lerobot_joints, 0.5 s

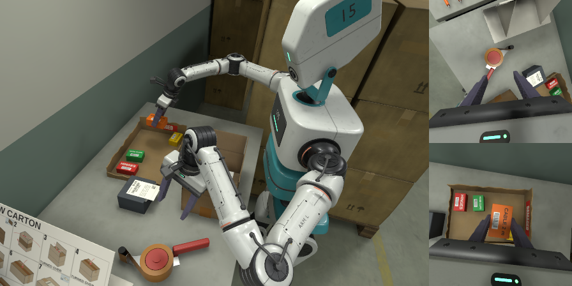R joints 87 45 -90 86 70 -75 -125, 616 -285 179, 36 -8 -93, -21 -98 0, 54. L joints 74 57 -54 119 81 -107 -64, 445 269 278, 24 0 -97, 85 -49 21, 75. Torso joints 399. Base. Camera 366 755 911, -2 -78 -62, -99 -5 10
{"right_j1.pos": 87.0, "right_j2.pos": 44.9, "right_j3.pos": -89.7, "right_j4.pos": 85.7, "right_j5.pos": 70.4, "right_j6.pos": -75.4, "right_j7.pos": -124.5, "right_grip.pos": 42, "left_j1.pos": 74.3, "left_j2.pos": 57.4, "left_j3.pos": -53.7, "left_j4.pos": 118.5, "left_j5.pos": 81.3, "left_j6.pos": -106.8, "left_j7.pos": -64.3, "left_grip.pos": 59, "t1.pos": 398.5, "forward.pos": 0.0, "left.pos": 0.0, "turn_left.pos": 0.0}

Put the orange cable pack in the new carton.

{"right_j1.pos": 94.3, "right_j2.pos": 42.9, "right_j3.pos": -86.7, "right_j4.pos": 109.8, "right_j5.pos": 74.8, "right_j6.pos": -90.3, "right_j7.pos": -102.7, "right_grip.pos": 40, "left_j1.pos": 74.3, "left_j2.pos": 57.4, "left_j3.pos": -53.6, "left_j4.pos": 118.5, "left_j5.pos": 81.3, "left_j6.pos": -106.8, "left_j7.pos": -64.3, "left_grip.pos": 59, "t1.pos": 398.4, "forward.pos": 0.0, "left.pos": 0.0, "turn_left.pos": 0.0}
